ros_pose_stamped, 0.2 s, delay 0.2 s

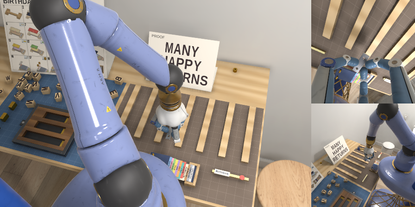R 358 -9 72, 0 -1 -100, -1 -100 1, 14, tips 0 -20 133, 11 8 130, -10 8 131. Base. Camera -150 -172 896, 58 24 -78, 30 -95 -7
pose: {position: {x: 0.3578, y: -0.0087, z: 0.0715}, orientation: {x: 1.000, y: -0.005, z: 0.001, w: 0.003}}
gripper: {position: 0.0142}
thumb: {thumb_x: 0.0000, thumb_y: -0.0196, thumb_z: 0.1332}
index: {index_x: 0.0109, index_y: 0.0077, index_z: 0.1301}
middle: {middle_x: -0.0097, middle_y: 0.0075, middle_z: 0.1307}
base: {forward: 0.0000, left: 0.0000, turn_left: 0.000}

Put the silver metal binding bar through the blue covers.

pose: {position: {x: 0.3317, y: 0.0087, z: 0.0689}, orientation: {x: 1.000, y: -0.002, z: -0.003, w: 0.001}}
gripper: {position: 0.0000}
thumb: {thumb_x: 0.0000, thumb_y: -0.0148, thumb_z: 0.1301}
index: {index_x: 0.0113, index_y: 0.0055, index_z: 0.1301}
middle: {middle_x: -0.0091, middle_y: 0.0050, middle_z: 0.1297}
base: {forward: 0.0002, left: 0.0000, turn_left: 0.000}
